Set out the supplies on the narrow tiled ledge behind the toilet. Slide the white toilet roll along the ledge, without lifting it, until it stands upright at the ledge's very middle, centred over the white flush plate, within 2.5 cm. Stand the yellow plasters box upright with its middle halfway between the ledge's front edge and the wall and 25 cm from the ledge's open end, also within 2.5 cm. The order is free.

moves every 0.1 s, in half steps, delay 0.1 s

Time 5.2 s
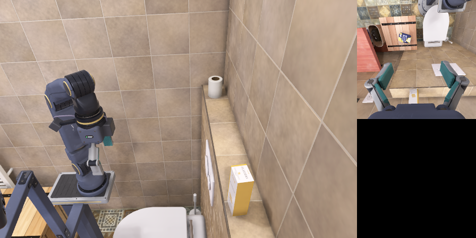C537 R443613365500600500499500600096e399592413

hold
R511502499500500497500
R525506497501498493500
R548512495501498486500
R570516490502498478500
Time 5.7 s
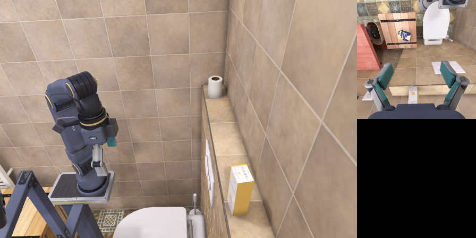C537 R449614364506600500498500600096e401592412

R587520488501496473500
R600524488502494468500
R605524487502496466500
R607524486501496467500
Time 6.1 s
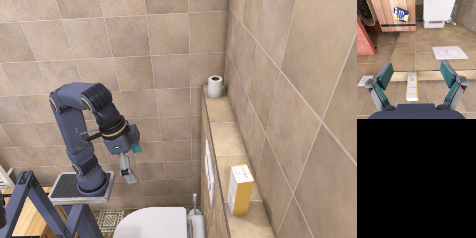C537 R470619361528596503495499600096e406593409

R607524486501496467500
R607524486502496466500
R604524486502494466500
R604524486502494466500
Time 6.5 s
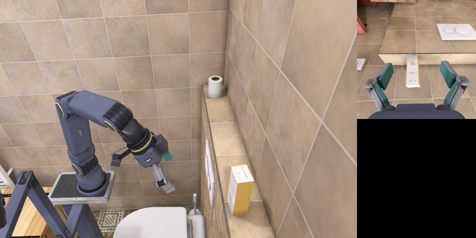C537 R491624359547588505491499600096e411594405

R601520486501496467500
R593518487501498470500
R574514491502498476500
R552512490499498482500
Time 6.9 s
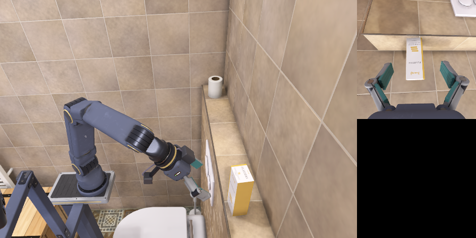C537 R514629356566574509487499599096e420598399

R529506495499498489500
R511502499
hold
hold
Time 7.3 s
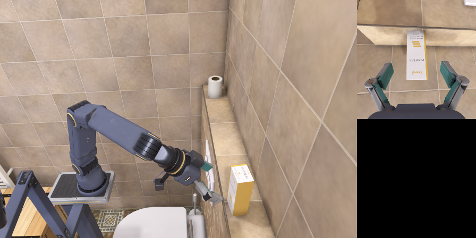C537 R518630355570571509487500599096e421598398

R501500498501500498484
R512502502501500496500
R527508504501502493500
R542512506500502490500
R551512507503502487500
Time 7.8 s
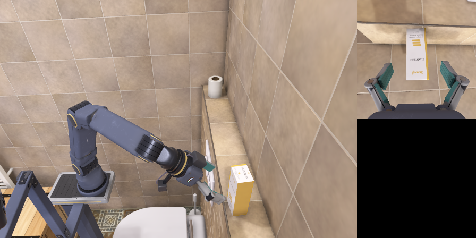C537 R522631356573568509487500599095e423599397

R553512507501502486500
R552512506501502486500
R543512507500502487500
R532508505500500490500
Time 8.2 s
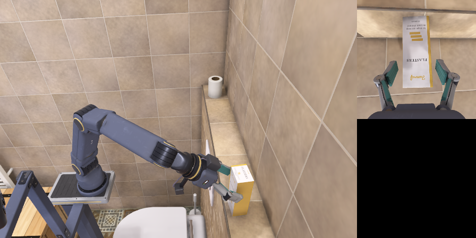C537 R532633357578561509488500599080e427601395

R516504503
R506500499
hold
hold
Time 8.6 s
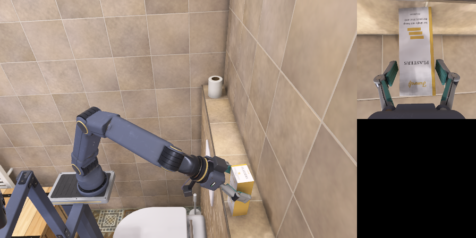C537 R537634358581558509488500599080e428603394

R497500500500500500477
hold
R500500500
hold
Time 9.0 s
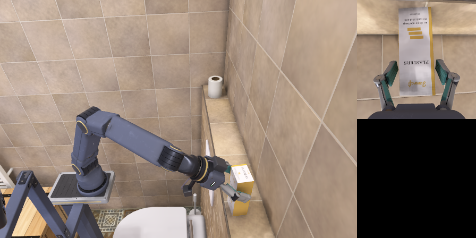C537 R536634358581558509488500599077e428602394

hold
hold
R500500500500500500495
hold
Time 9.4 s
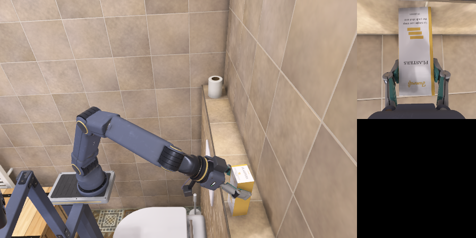C537 R536634358581558509488500599059e428602394

hold
hold
R502486501
R502472507
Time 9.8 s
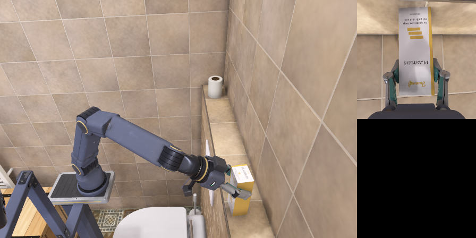C537 R536634358581558509488500599059e428602394

R505468525500506500500
R512472546501510498500
R517486562500512500500
R518498566500512500500
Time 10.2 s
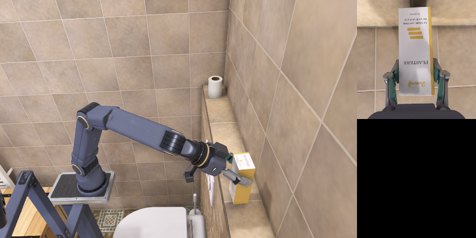C537 R539628367582558505494500600058e427600401

R514508553
R508514535500502500500
R505512517
hold
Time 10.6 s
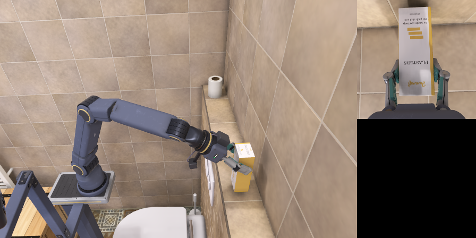C537 R541630376582557502498500600058e426599405

hold
hold
R500508500
R500516500
R500520500
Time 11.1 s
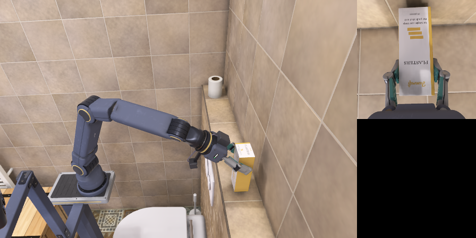C537 R541631376582558502498500600058e426599405

R500520500
hold
hold
hold
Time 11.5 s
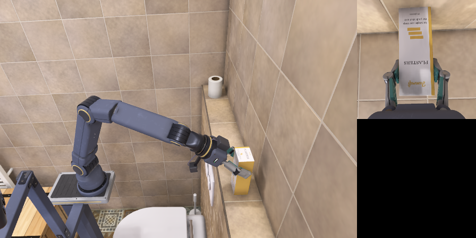C537 R541634376582557502498500600059e426599404

R500500500500500500538
hold
hold
hold
hold
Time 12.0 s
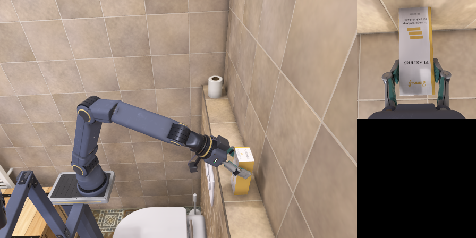C537 R541634376582557502498500600068e426599404

hold
hold
hold
hold
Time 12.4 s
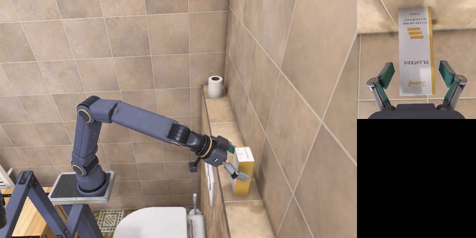C537 R541634376582558502498500600096e426599404

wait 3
R484498500
R467496499
R446490500
R432488507
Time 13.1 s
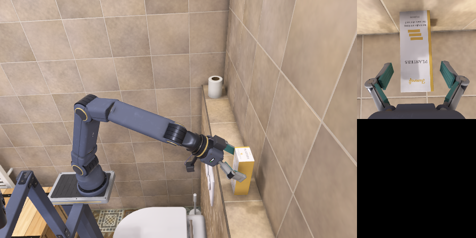C537 R538634376582557502498500600096e423598405

R436492538
R450500568
R471504590
R489508599
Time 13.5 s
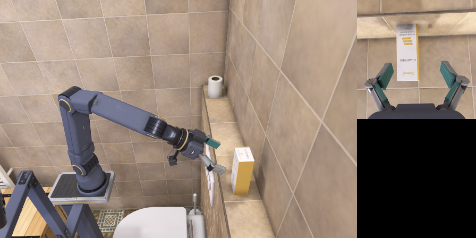C537 R524633386582557501498500600096e407592413

R497510603
R498510601
R497508603
R495508601
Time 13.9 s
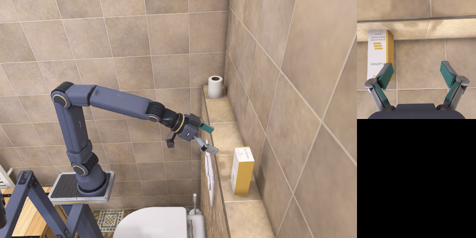C537 R523634406582557501498500600096e403592417

R496508600
R498508601502500501500
R498510601
R496510600
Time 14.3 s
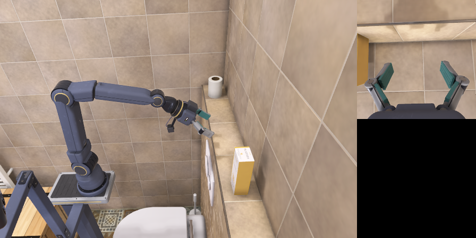C537 R522636432582558502498500600096e403592419

R496510600
R498508601
R498508601
R496508600
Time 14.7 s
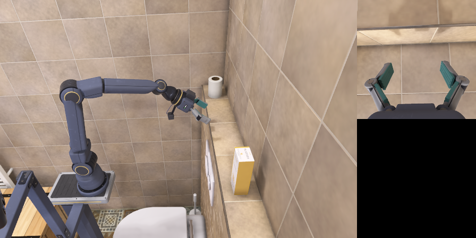C537 R521638454582558502498500600096e409593422

R495510601
R498510601
R498508601
R496508600499500502500
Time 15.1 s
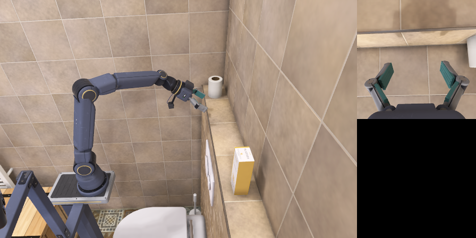C537 R520640474582558501498500600096e417595427

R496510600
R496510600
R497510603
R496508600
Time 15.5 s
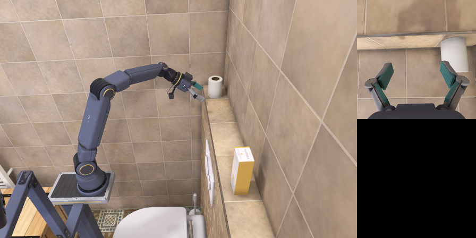C537 R519642499581559501499501600096e429603442

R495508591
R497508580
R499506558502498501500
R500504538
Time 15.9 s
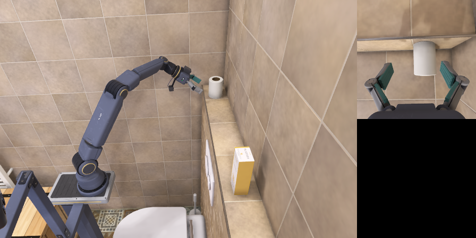C537 R519644519581559501499501600096e435612455

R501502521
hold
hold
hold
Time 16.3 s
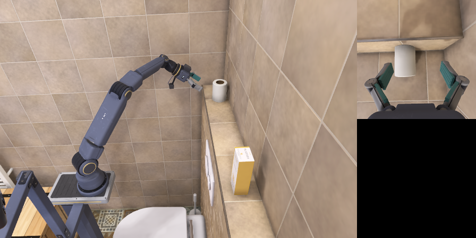C537 R519645522581559501498500600096e435614457

R513502490501500498491
R526508480500502500500
R540514470500502500500
R550518463500502500500
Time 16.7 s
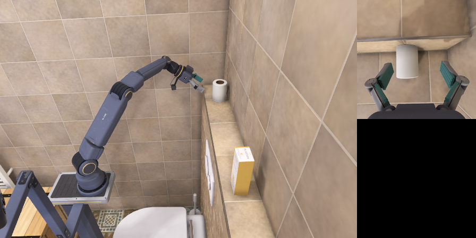C537 R523646520581559501499500600096e436614456

R556520468500504500500
R557520477
R557522487500502500500
R555522496500502500500
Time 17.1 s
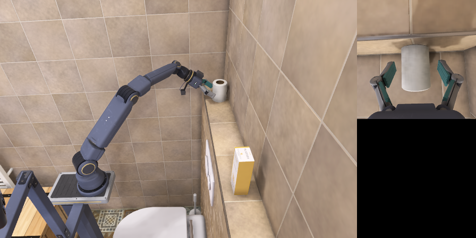C537 R537651513581559499501500600087e444620456

R548520498
R535514498500502497500
R518508499
R507502501
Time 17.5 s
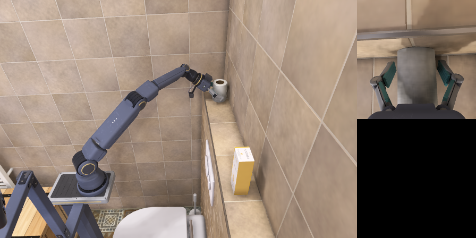C537 R544654513581559498503500600087e448627459

R503500500500500500500
R500500500
hold
R498498499
R499498489
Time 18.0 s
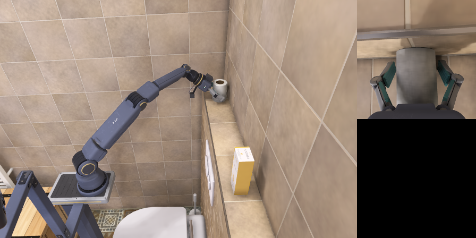C537 R545654513581559498503500600087e448628459

R499500479e502482476
R499500466
R498500458
R499500448
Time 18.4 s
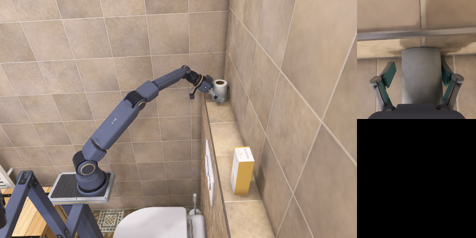C537 R545654507581558498503500600087e448621452

R498500439
R498500436
R498500439
R499500438
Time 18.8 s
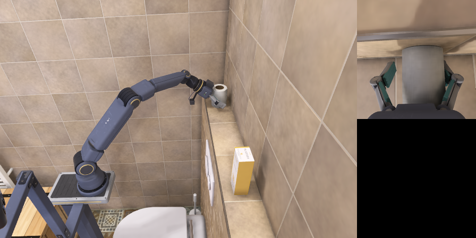C537 R544654495581558498502500600087e445614444

R499500438
R499500438
R498500436
R498500436
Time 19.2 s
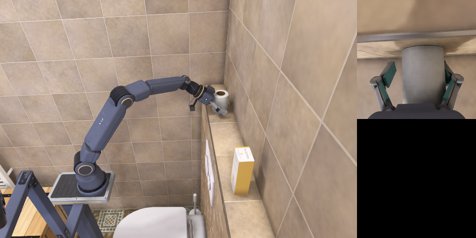C537 R544654480581558498503500600087e440607434

R498500439
R499500438
R499500438
R499500438e485488467
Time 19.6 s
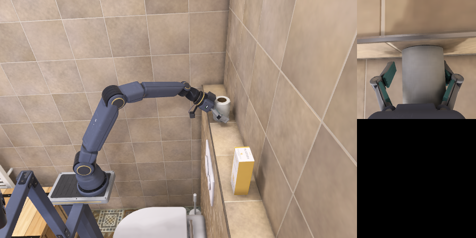C537 R544654467581558498502500600087e436604429

R499500438
R499500438
R498500439
R498500439
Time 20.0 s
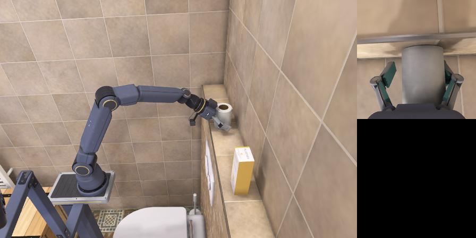C537 R543654452581559498502500600087e432600421

R498500439
R499500438
R498500442
R499500450
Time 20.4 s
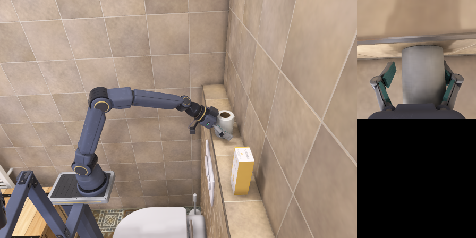C537 R543654438581559498503500600087e428599416

R500500459
R500500472
R499500482
hold
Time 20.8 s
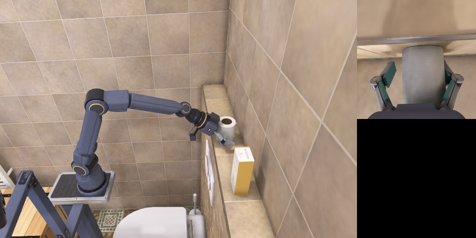C537 R543654430581559498502500600087e427598414

R500500497
hold
hold
R491496505500500500509
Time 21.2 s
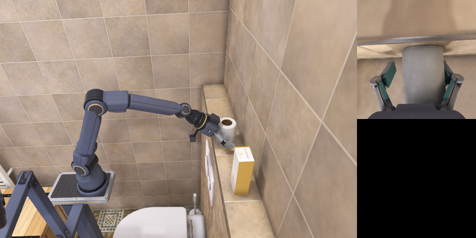C537 R543654429581559498503500600087e427598414

R481490511
R468480510499500504500
R457466506501500508500
R445454502501502511500
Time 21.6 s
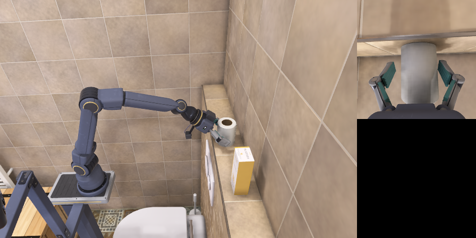C537 R537651431580560498503500600092e423597414

R433446503500500513500
R432446504500500513500
R441450503500500510500
R456462503501500508500
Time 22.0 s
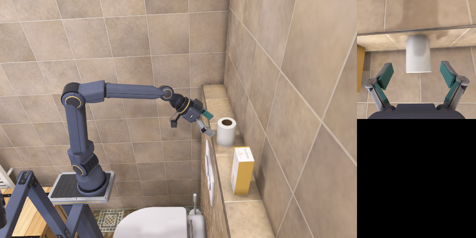C537 R522638431574567497503500600096e407592417

R469476503
R484488500500500503500
R496496499
hold
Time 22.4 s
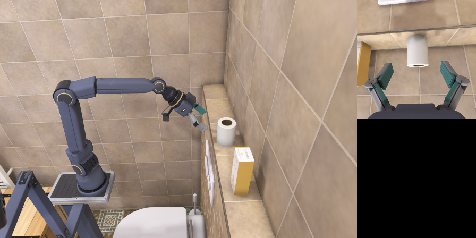C537 R517634432572569498503500600096e403592419

hold
hold
hold
hold
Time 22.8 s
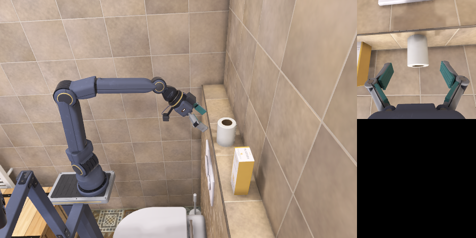C537 R517635432572569498503500600096e403592419

hold
hold
hold
hold
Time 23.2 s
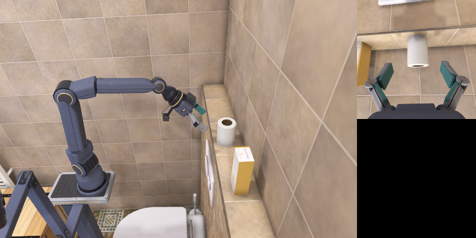C537 R517635432572569498503500600096e403592419

done
